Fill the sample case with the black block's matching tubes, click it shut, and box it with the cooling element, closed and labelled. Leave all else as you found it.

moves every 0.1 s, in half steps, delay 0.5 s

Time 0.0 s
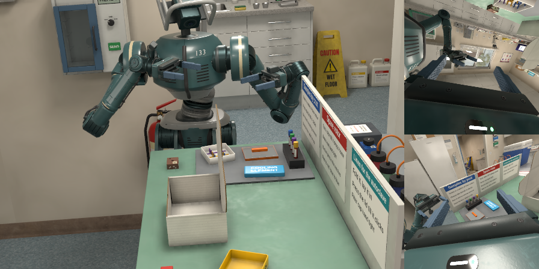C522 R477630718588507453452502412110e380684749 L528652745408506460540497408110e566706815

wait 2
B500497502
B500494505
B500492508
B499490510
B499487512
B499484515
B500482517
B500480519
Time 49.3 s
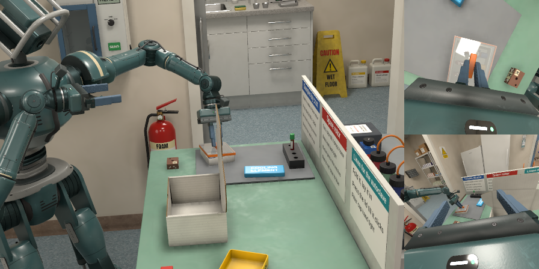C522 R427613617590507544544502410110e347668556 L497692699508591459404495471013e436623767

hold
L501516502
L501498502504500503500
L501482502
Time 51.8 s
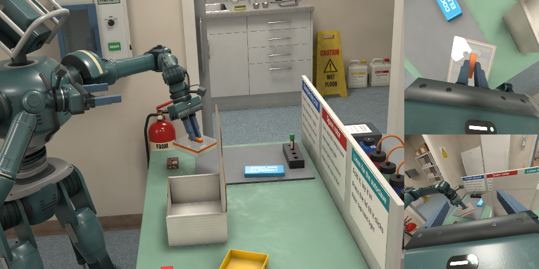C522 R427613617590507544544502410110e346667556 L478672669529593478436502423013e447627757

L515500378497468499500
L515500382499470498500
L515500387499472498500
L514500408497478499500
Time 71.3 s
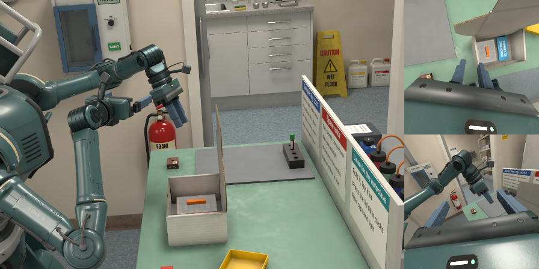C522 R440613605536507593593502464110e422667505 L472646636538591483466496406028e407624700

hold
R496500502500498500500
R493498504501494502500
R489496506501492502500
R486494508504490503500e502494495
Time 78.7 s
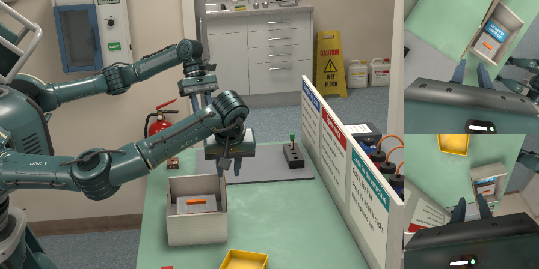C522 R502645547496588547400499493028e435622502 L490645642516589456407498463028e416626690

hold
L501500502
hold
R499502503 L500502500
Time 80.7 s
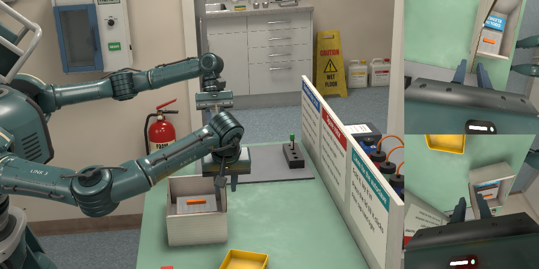C522 R500660555497588547400500495023e434630500 L496657638503588453400500495020e423627678

hold
R493500499500512500500 L492500498500488500500
R485500501500528500500 L485500497500472500500
R477502504500542500500 L476500493500460500500
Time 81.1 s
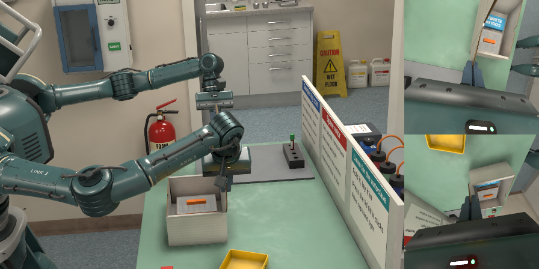C522 R500660555497588547400500495002e434630500 L496657638503588453400500494002e423627678

R472502506498550501500 L472500490500450500500
R471502509498554501500 L472500486500446500500
R470502512498554501500e478496464 L473500483498446501500
R472502515498554501500 L473500480499446503500
R474502519498556501500 L476500477501446502500e486492517
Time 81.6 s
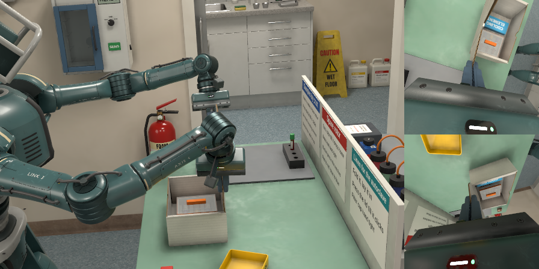C522 R498659555504588547400500509002e432631496 L494657638510588454402501480002e421629682

R478502521498556501500 L479500475500446500500
R479502523498554501500 L480498472500446500500
R481502524498554501500 L484498470501446502500
R485502527498554501500 L487498468501446502500
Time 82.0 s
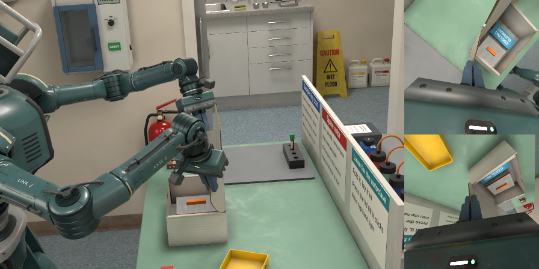C522 R492659557523588541412500548002e426633485 L488657635528588462418501442002e413633693

R488500527496554502500 L490498469500448500500
R489502529498554501500 L492500468500448500500
R489504529500550496500 L492502468499450494500
R485510527499546487500 L488506470499454487500e523494467
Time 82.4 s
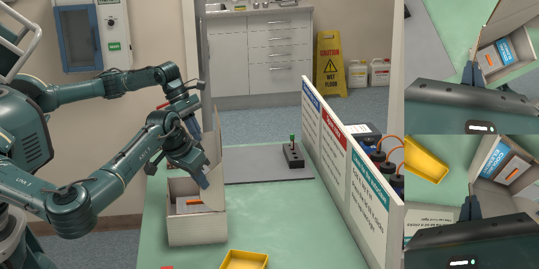C522 R487659561539588528441500580002e425632484 L484657631541588477450500413002e411631696

R476520518501530472500 L479516478501470472500
R467532507502514458500 L468528488502486458500
R464540501501502452500e485534476 L462536493503498451500
R468544499500498450500e485536481 L467538498504504450500
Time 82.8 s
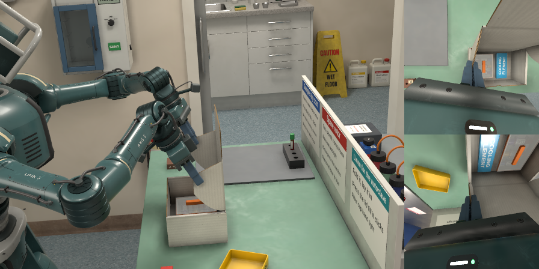C522 R484660567547588510479500598002e430631492 L481657624548588495490500401002e416630689

R471546498498496451500 L471542498505506451500
R476546497497494454500 L476540497505506454500
R480540497498494462500 L480534497505504463500
R486532499496496472500 L486526496503504473500e489526501
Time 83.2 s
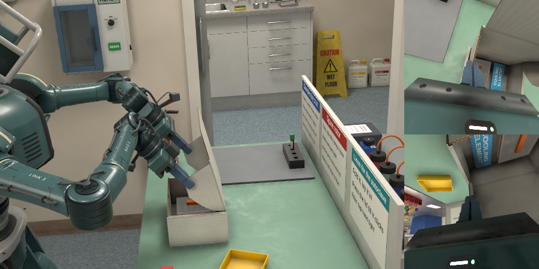C522 R478664570568573502499499600002e431634495 L476662621568573506510499401002e417633688

R494520501497498486500 L495514496503504485500
hold
R499506503
hold
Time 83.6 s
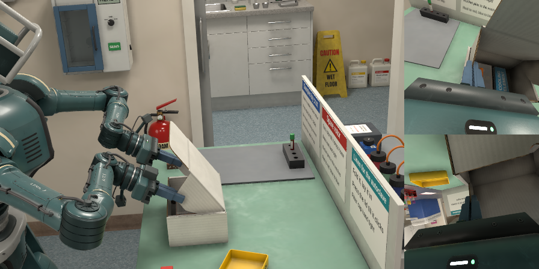C522 R472673569590543505496499600002e427643491 L470671621590543506507499400002e411644692

R499504503496498500511
hold
R502502499497500499500 L501498497
hold
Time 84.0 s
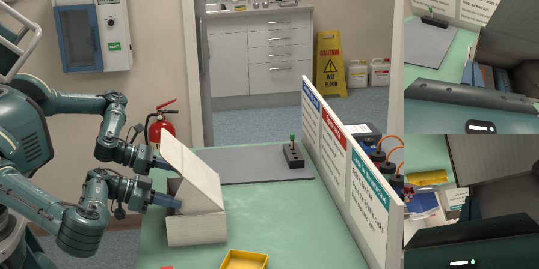C522 R471676569594534505495499600002e426648491 L469674621594534506506499400002e410648692

R499500498499500503500
R481492499500500512500
R463484500500500521500
R456480499497500524500e508480502
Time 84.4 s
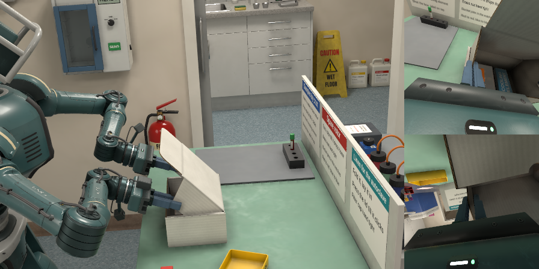C522 R470676569594534506494500600013e426648491 L469674621594535505506499400002e410647692

R460482494497500524500
R480490472500506525500
R504498445503510526500
R533500423503510526500
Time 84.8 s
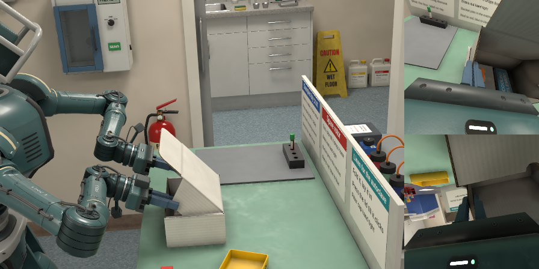C522 R468675569592540505494500600013e426647491 L469674620594535504505500400002e410647692

R555496413501506527540e449458423
R567476427494492526540e458448441
R571454454488476525540e477448467
R558432498485458522540
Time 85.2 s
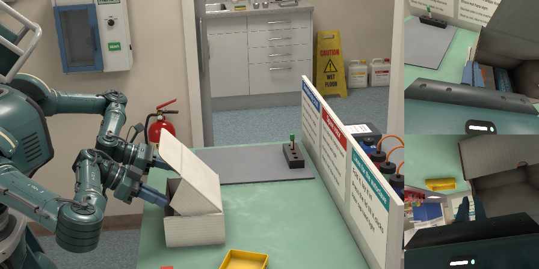C522 R462672564582557503497500600013e426644489 L469674621594535504505500400002e410647692

R542418534481446520540
R532414551478440519536
R532414551477440517500
R531414549479440516500
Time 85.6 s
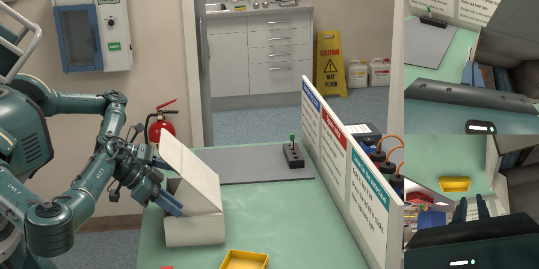C522 R474669548570572502495502600027e416635475 L469674621594535505505500400002e410647692

R527414549479438516500
R520424557475438513500
R510442568472440511500e539448592
R493470586468444504500e532454596
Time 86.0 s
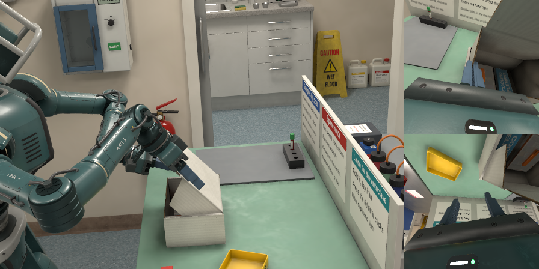C522 R483651555555582516455512589063e420625478 L469674621594535504505500400002e410647692

R476494602464446497500e525464600
R462514610462450493500e518470604
R456526606464456492500
R452534588472464490500
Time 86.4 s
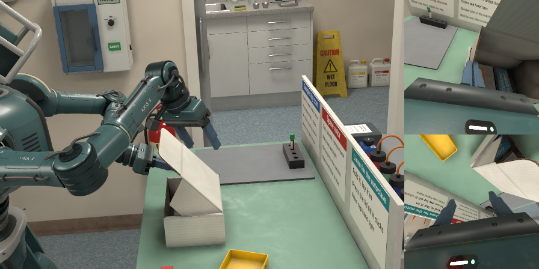C522 R488633567536591522419518556077e430614493 L469674621594535505505500400002e410647692

R449542565479474491500
R447548532489486488500
R449554507498496483500
R464558497503500480500
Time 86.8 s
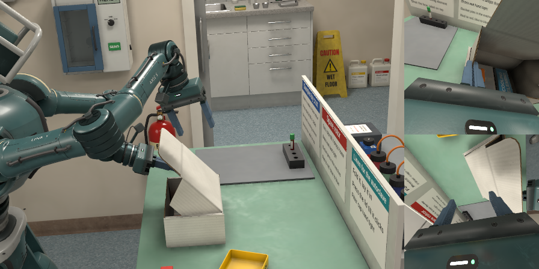C522 R482633590531595509405530514077e436605516 L469674621594535504505500400002e410647692

R477562496503500480500
R494560497501500486500
R502552499501500493500
R502532499
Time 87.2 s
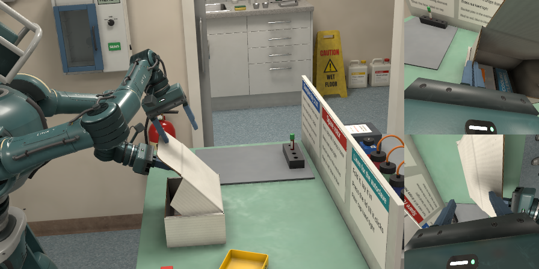C522 R471642601539592501408539494076e437605527 L469674621594535505505500400002e410647692

R501514497500500500500
hold
hold
R502504499 L503498501500500500511
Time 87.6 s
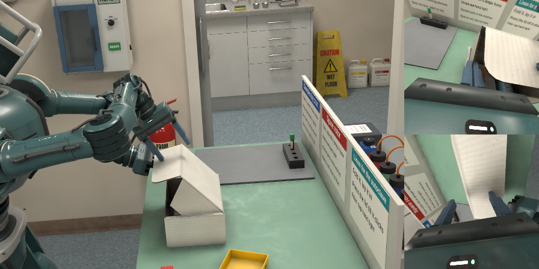C522 R467654601551586503414551495076e438610523 L468674621594534505505500400002e410648692

hold
hold
hold
L496500500499498503500
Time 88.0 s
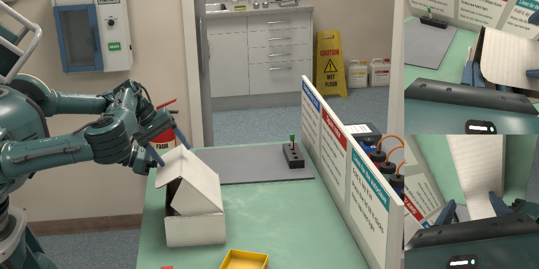C522 R467656601551586503414552495076e439612523 L469674621594534505505500400002e410648692

L479494500500498512500
L462488498500500521500
L455484497500502525500
L460484502498500526500
L479490528497496524500e488474520
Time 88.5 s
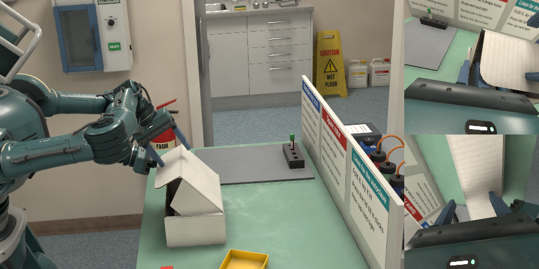C522 R467657601551586503414551495077e439612523 L469674621594534505505500400013e410647692

L500498555496492525500e468470545
L521504580498496529500e445464562
L539506592499504532487e434458566
L553504588502516533500
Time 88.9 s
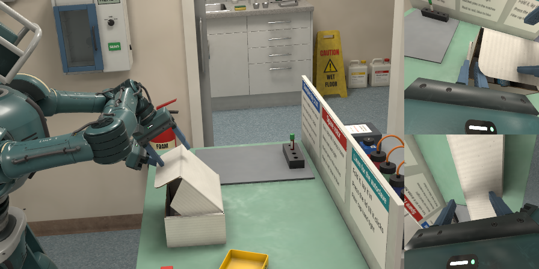C522 R467656601551586503414551495077e439612523 L462672620589546505505500400013e410645693

L560502572503530530500
L559498536504544523500
L554496502503554514500
L549498482503560510500
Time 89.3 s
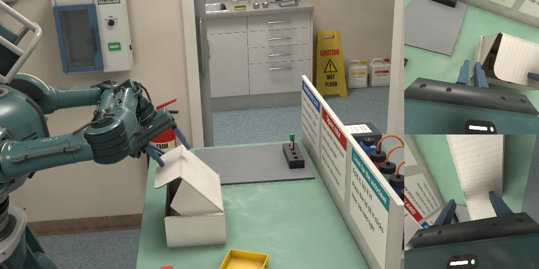C522 R467657601551586503414551495077e439612523 L461671631577563506508500400013e404639701

L547498474504562507500
L545498473503562505500
L544498476503560505500
R502502499 L544496476503560505500
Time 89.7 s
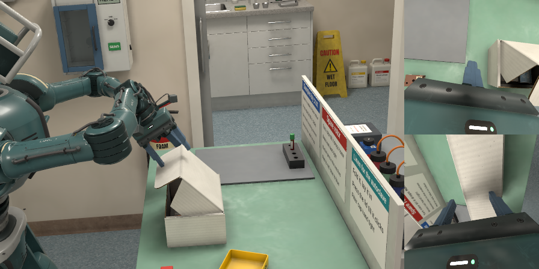C522 R467657601551586503414551495077e439612523 L473670646562578493487501401000e394632709

L545498473503560505500
L545502466500560504500
L548508458496560502500
L546516447489556497500
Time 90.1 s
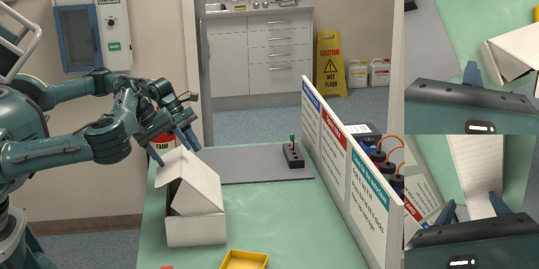C522 R467657601551586503414551495077e439612523 L484669641548582469445501417000e400631706

L543522442485550494500
L538522449488540495500
L532516458490532494500
L520510473493520495500
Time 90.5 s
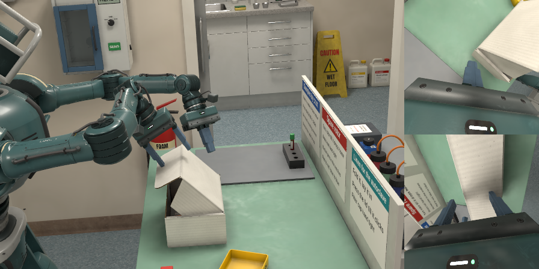C522 R467657601551586503414551495077e439612523 L493669635527584453414499450000e412633694

L509506491
hold
hold
hold
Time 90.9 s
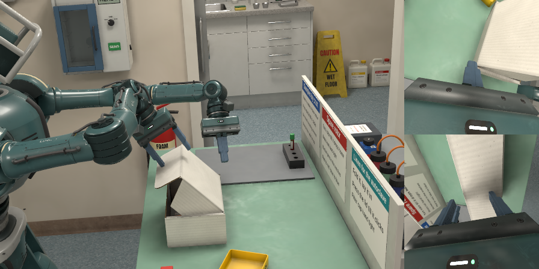C522 R467657601551586503414551495077e439612523 L502673623507579439401498486000e425635672

hold
hold
L501500502
hold
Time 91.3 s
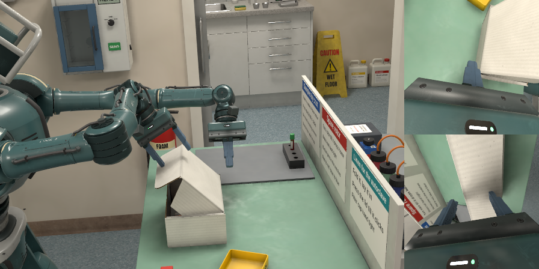C522 R467657601551586503414551495077e439612523 L505674619503576436400500495000e428634663

L503500501
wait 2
L497516481500502500500
L494534464
L491542455
R502504499 L490538457
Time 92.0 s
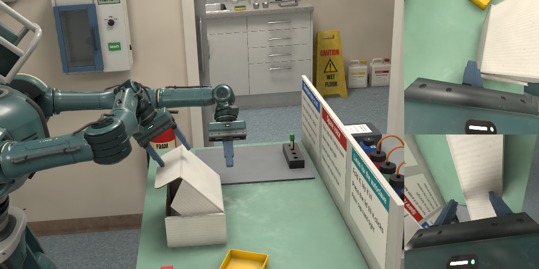C522 R467657601551586503414551495077e439612523 L505674620504577436400500494000e428634662

R497522499e500502500 L486530471500502500500e496514505
R495540498 L482518485
R499548498 L486508496
R504550500498500501500
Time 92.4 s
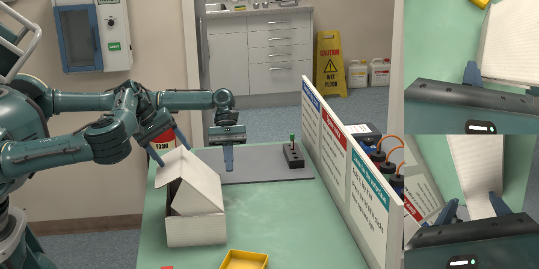C522 R467657601551586503414551495077e439612523 L504678616503577436400500495000e428636661

R512542500500500504500
R518534499499500507500
R525522500500502509500
R526514502499500510500
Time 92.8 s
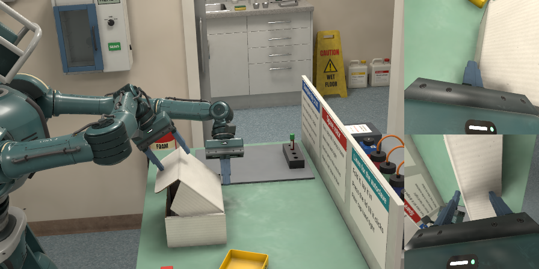C522 R466661601551586503414551495077e439613523 L502684609503577436400500496000e427640663

R519504501
R510500501500500500500
hold
R503500501
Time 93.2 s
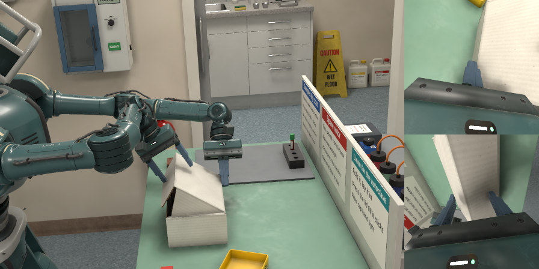C522 R468669601548588503412548495077e440618523 L501684609503577436400500496000e427641664

R503502501500500500500
R504510500500502504500
R506520499500504509500
R504524500501502511500
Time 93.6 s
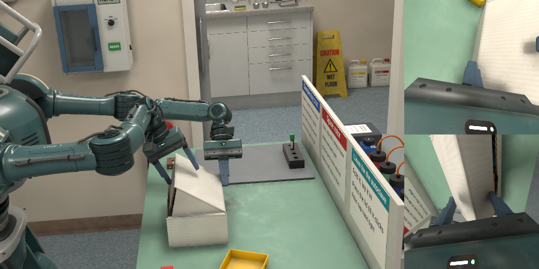C522 R471671601543590502410543495077e440620524 L501684609503577436400500496000e427641664

R500524500500502512500
R500522500500500512500
R500522500500500516500
R499522498500500521497
R500518500498500522500
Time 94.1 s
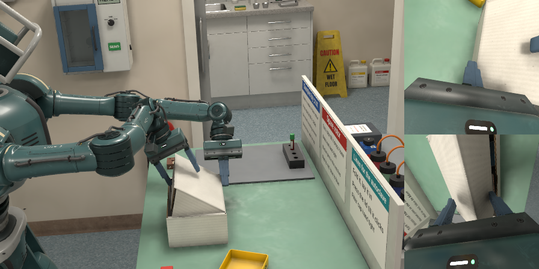C522 R472673601540592501408540496077e440621525 L501684609503577436400500496000e427641664

R500514500
R502512499499500507500
hold
hold
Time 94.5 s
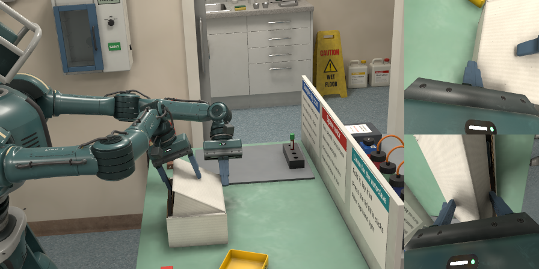C522 R472677601530595501405530496078e440624526 L501684609503577436400500496000e427641664

hold
hold
R493494499
R481482499498500501500
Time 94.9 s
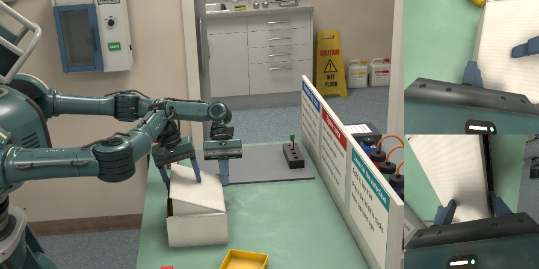C522 R471679601522598501403522496076e440625527 L501684609503577436400500496000e427641664

R468482499500500496500e500484491
R462492498501500493500e499484485 L499496503
R470516498500500491500e500502491 L506482515
R478536498500500491500e501518497 L511468528
R486546499501500493500e501518497 L503458539
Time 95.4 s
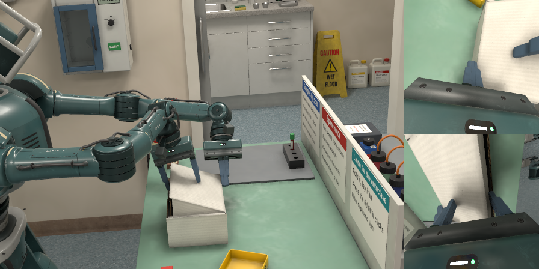C522 R470678601521598501402521496075e440625527 L501684609503577436400500496000e427641664

R490546499501500493500 L485458547
R493542499500500491500 L458456553
R496536500500500491500 L434458554
R496520500 L423460556e442494602
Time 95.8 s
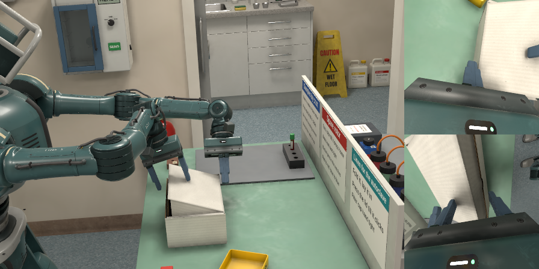C522 R464678600528596501404528496075e440623525 L502681611503577436400500496000e427640664

R497514499 L423460556
L423462556499500503500
L423460556
L423460556
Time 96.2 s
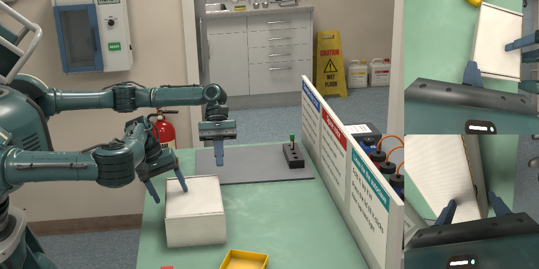C522 R462687600535594501406535496075e440627524 L496672622503577436400501496000e424637675

L427462554
L440468544
L456478533e457486530
L477488517
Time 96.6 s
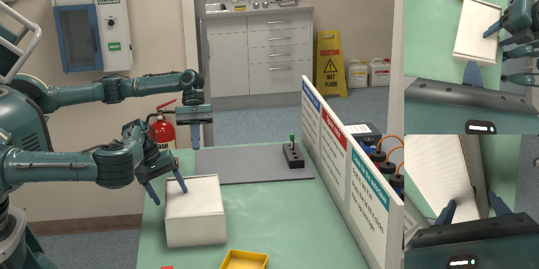C522 R462688600538593501407538497076e440627524 L479663634503577436400500496000e411636695

hold
hold
hold
R497486499
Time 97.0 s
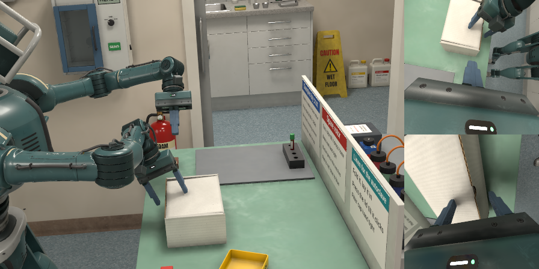C522 R462688600538593501408538497076e440628524 L464655644503577436400501496000e397633707

R499456498497500504462
R505426488489504492500
R509414475478506480500
R512414464467510468500
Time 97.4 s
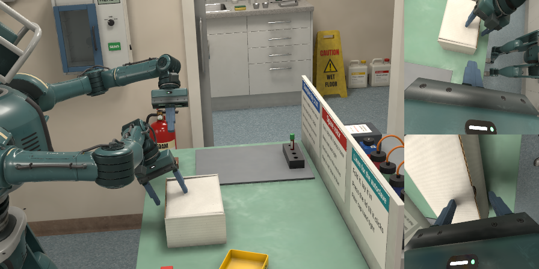C522 R462688600538593502408538497076e440627524 L462654646503577436400500496000e394632709

R515418457460512460500e488416541
R515418453456514458500e475390550
R515414453456514458500e460380556
R512414455457514460500e449386560
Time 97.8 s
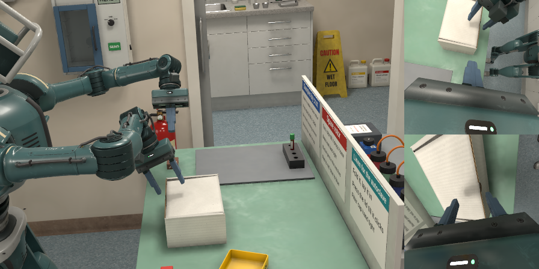C522 R462677598541591495409541496058e440623525 L462654646502577436400500496000e394632709

R511420458461512462500e442402561
R509436466469510469500e448428551
R505456477477508479500e459454538
R502476487487504489500e478478521
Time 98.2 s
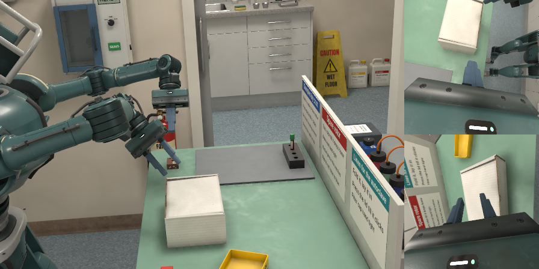C522 R465658588563569466424564488038e437604533 L462654646502577436400500496000e394632709

Re492492507
L500500500
hold
hold
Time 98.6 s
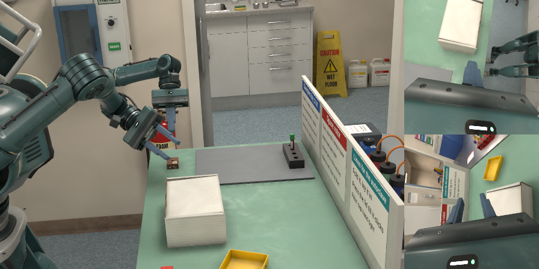C522 R467643580574539445441577475038e426582545 L462654646502577436400500496000e394632709

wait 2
B500502500
B500504499
B500506499
B500508499
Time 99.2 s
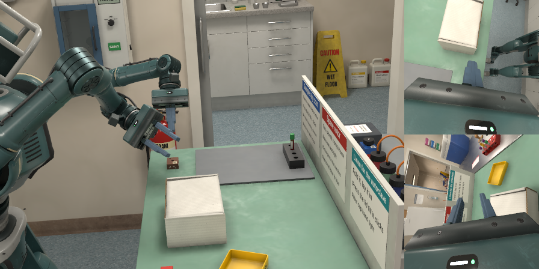C522 R468641579574535443443577473038e423579548 L462654646502577436400500496000e394632709

B500510499
B501512499
B501514499
B500516498
B500518498
